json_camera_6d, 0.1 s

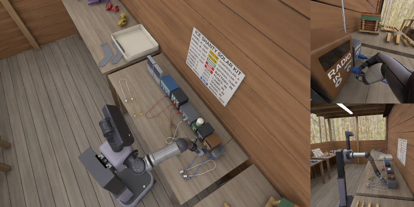R 403 387 1513, 59 9 80, 48 75 -45, 3, tips 12 28 104, 13 49 105, 5 38 53, -8 36 46. Base. Camera 2340, 1 -52 -86
{"arm": {"position": [0.403, 0.387, 1.513], "rotation": [0.645, -0.650, -0.403, 0.481, 0.754, -0.446], "gripper": 0.003, "thumb": [0.012, 0.028, 0.104], "index": [0.013, 0.049, 0.105], "middle": [0.005, 0.038, 0.053], "ring": [-0.008, 0.036, 0.046]}, "base": [0.000, 0.000, 0.000]}

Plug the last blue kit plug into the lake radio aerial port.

{"arm": {"position": [0.412, 0.380, 1.515], "rotation": [0.642, -0.651, -0.405, 0.483, 0.754, -0.446], "gripper": 0.000, "thumb": [0.015, 0.047, 0.097], "index": [0.017, 0.029, 0.096], "middle": [0.005, 0.038, 0.053], "ring": [-0.008, 0.036, 0.047]}, "base": [0.000, 0.000, 0.000]}
